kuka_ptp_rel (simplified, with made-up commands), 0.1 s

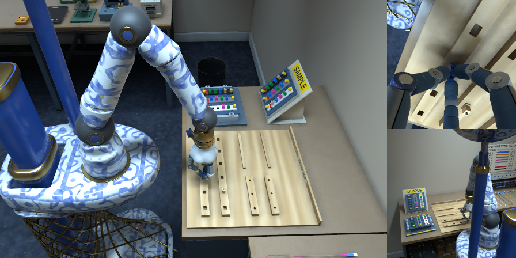R joints -12 20 -14 134 11 27 -12, 383 -5 56, 0 0 -100, 100 1 0, 9, tips 0 -11 146, 11 6 147, -12 7 147. Torso joints 535. Base. Camera 349 -694 962, 0 70 -71, 100 -1 -1

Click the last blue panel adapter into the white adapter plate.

PTP_REL {A1 -2.32, A2 -2.18, A3 -0.77, A4 -0.59, A5 -1.80, A6 2.52, A7 3.13}
GRIP(0.0)
